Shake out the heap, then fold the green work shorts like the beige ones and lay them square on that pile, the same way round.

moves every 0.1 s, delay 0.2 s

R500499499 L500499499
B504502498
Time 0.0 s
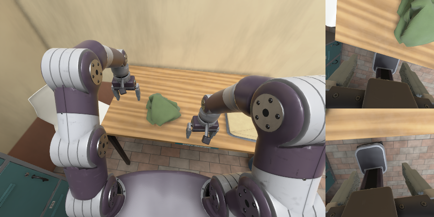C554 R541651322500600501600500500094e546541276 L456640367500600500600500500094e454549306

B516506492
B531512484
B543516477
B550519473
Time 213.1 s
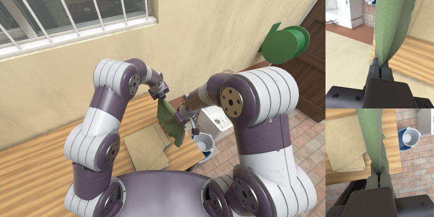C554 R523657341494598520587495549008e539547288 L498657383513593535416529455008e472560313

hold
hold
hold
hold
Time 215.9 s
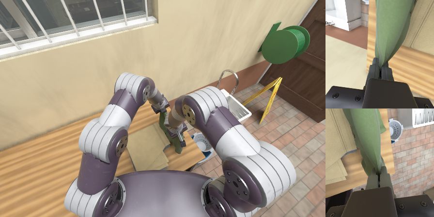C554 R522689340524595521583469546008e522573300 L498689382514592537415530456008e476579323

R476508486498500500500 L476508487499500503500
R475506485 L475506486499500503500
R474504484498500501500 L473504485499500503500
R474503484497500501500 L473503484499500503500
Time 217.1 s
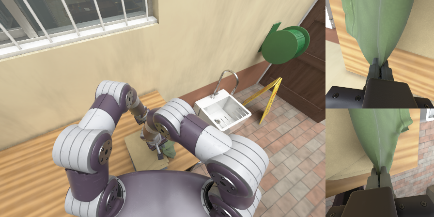C554 R498695327524596514583472548008e507579296 L475696369506594534414523454008e464580317

hold
R496503496499500500500 L496502496499500501500
R491507494 L491506494
R486511491498500501500 L485511491498500501500
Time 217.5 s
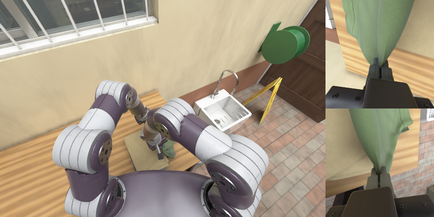C554 R498696326524596514583473548008e507579296 L474696368506594534414522454008e464580317

R482514488 L480514488498500502500
R479516487498500501500 L478515487498500503500
R479516487498500502500 L478515487498500503500
R479516487497500502500 L479515487497500502500
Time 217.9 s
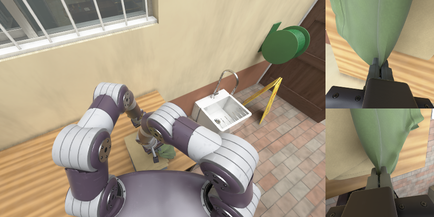C554 R489703322523597511584475549008e501584295 L466703363504595530414518453008e461584316

R480516487497500502500 L480515488498500502500
R480516488498500502500 L480515488498500502500
R481516487498500502500 L480515488498500502500
R481516487498500503500 L480515488497500502500
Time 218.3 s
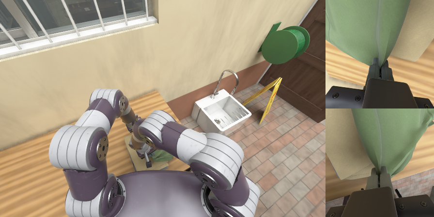C554 R482709317521597508584478549008e495591294 L459709359502596528413515453008e456589316

R482516488498500503500 L481515488498500502500
R482516489498500503500 L481515489498499503500
R482515489498501503500 L482515489498499503500
R484514489498500503500 L483514490498500502500
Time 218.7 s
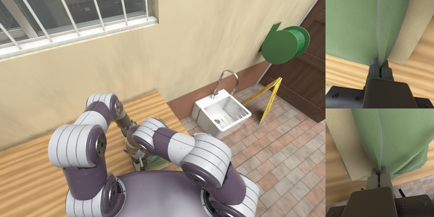C554 R474716313519598505585481550008e491598293 L450716354500597524413512452008e451595315

R485513491498500503500 L485512490498500501500
R487511492498500502500 L487511492498500501500
R489509493498500501500 L489509493498500502500
R492508494498500501500 L491508493
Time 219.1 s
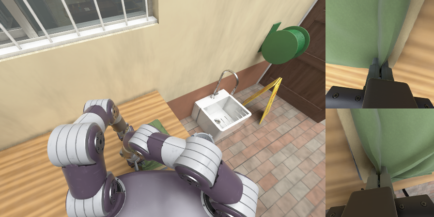C554 R467722309516599502585485550009e487605291 L444722351499598522413510451009e447600316

R494507495 L493507494
R496505496 L495505496
hold
hold
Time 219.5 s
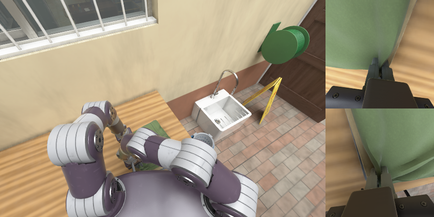C554 R464724308517599502585485551011e485607291 L441723350498598522413510451010e444601316

hold
L497503497
R498501498 L496502497
R498499497 L496500497
R497498497499500502510 L496498497498500501510
R496499497499500501506 L495498496499500501507
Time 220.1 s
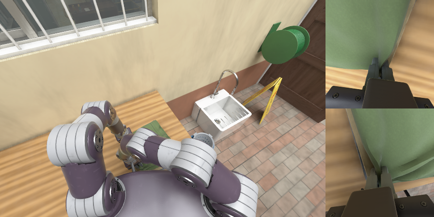C554 R464723308517599501585485551010e485606291 L441723350498598522413509451010e444601315

R496499496500501501513 L494499496499500501520
R496498495 L495497497
R497498496500500501511 L496498496500500501518
R497498497 L497498497
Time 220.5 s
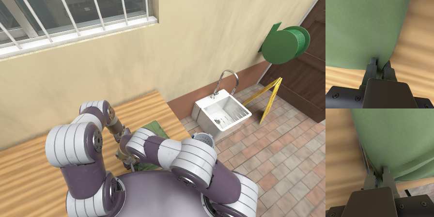C554 R463723306515599501585486550033e486606289 L440722348498598520413508451032e444600315

R498499498 L497498498
hold
hold
R500499499500500500500
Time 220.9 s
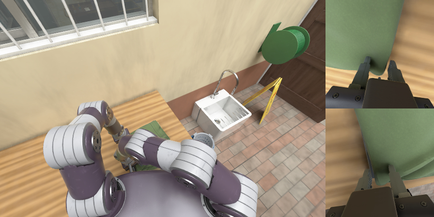C554 R461723306515599501585487550039e485606289 L438722347497598521413508451040e443600314

hold
hold
R501499499
R501497499500500500503 L501498499
R501492499 L501493498
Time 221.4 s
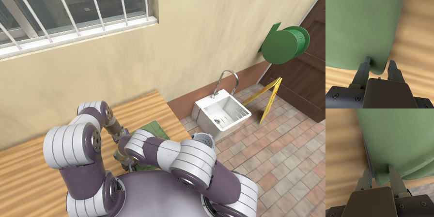C554 R461722305515599501585487550039e485606289 L438722347497598521413508451040e443600314

R501486499 L500486498500500500504
R501479499 L500480498
R502474500500500500506 L499476498500500500504
R505472500 L498475498
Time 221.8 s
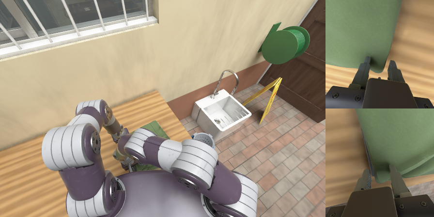C554 R461718305515599501585487550042e486601289 L438718347497598521413508451044e443595314

R511474502500499500505 L497476496499501501505
R522477506500499501500 L495479493498502501500
R532480510500498502506 L493481492498503501507
R539482512499498502500 L491483490498504501500
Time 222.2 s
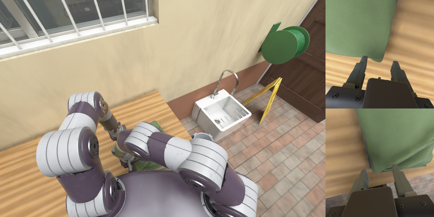C554 R464708307514599501585487551053e490591289 L436708346497598520412507452053e442585313

R542483513499498502507 L490484490498505501506
R544484513500498502500 L490485489498505502500
R544484513500497502506 L490485489498505502506
R543483513500497502500 L490485488498504502500
